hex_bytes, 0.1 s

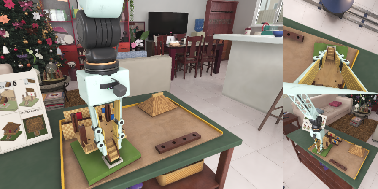R -105 343 414, 0 100 -1, -81 0 -59, 35. Base. Camera 435, 0 39 92, 100 1 0

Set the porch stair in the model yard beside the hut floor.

8047FE804800800800DA9800800800
